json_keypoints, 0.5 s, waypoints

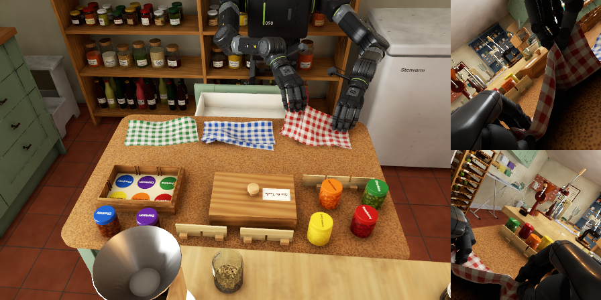R 768 62 956, 34 25 -91, 86 31 41, 0, tips 15 45 122, 23 56 125, 5 55 125, -13 50 122, -28 52 109. L 771 196 884, 43 -19 -88, -81 36 -47, 0, tips 16 -44 121, 22 -58 125, 4 -58 124, -13 -54 122, -28 -56 109. Base. Camera 1715 -55 1590, -75 -10 -66, -11 99 -3
{"right": {"points": [726.8, 32.9, 1064.6, 759.4, 59.2, 951.7, 776.5, 65.5, 959.9], "thumb": [15.3, 45.2, 122.2], "index": [23.5, 56.1, 125.4], "middle": [4.8, 55.4, 124.8], "ring": [-12.5, 50.2, 121.8], "little": [-27.7, 52.2, 109.4]}, "left": {"points": [719.7, 219.1, 989.9, 763.1, 199.3, 879.3, 779.2, 192.2, 888.7], "thumb": [16.4, -44.3, 121.2], "index": [22.2, -57.7, 124.9], "middle": [3.8, -58.0, 124.5], "ring": [-12.7, -54.1, 122.1], "little": [-27.6, -55.8, 109.4]}, "base": [0.0, 0.0, 0.000]}

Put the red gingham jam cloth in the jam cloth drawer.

{"right": {"points": [726.5, 35.7, 1067.2, 759.3, 58.8, 953.6, 776.4, 65.3, 961.7], "thumb": [18.8, 68.6, 110.2], "index": [20.2, 39.7, 118.3], "middle": [5.0, 47.5, 121.4], "ring": [-12.6, 50.1, 121.8], "little": [-27.6, 52.1, 109.4]}, "left": {"points": [721.3, 224.5, 1008.7, 763.0, 206.3, 897.2, 779.4, 199.3, 906.2], "thumb": [18.5, -66.4, 110.5], "index": [20.2, -41.0, 119.1], "middle": [4.5, -50.1, 121.5], "ring": [-12.7, -52.1, 121.7], "little": [-27.2, -54.4, 109.4]}, "base": [-0.1, 0.0, 0.000]}
